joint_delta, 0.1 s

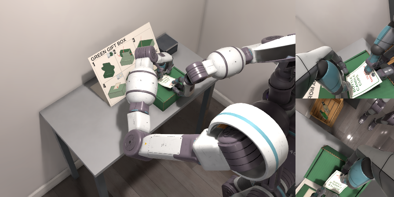R joints 59 43 -73 125 34 -88 -107, 577 -113 916, 87 2 -50, -50 -1 -87, 0, tips 22 49 152, 31 63 154, 6 65 154. L joints 57 16 -49 87 67 -73 -36, 669 -121 927, 1 -6 -100, -11 99 -6, 26, tips 21 -35 154, 30 -81 155, 6 -81 154. Torso joints 544. Camera -141 754 2224, 45 -42 -79, -68 -74 0

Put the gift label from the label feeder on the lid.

Rt503523491i498484492m500493497 L498500500497500502496499t500499500i500500500m500499500
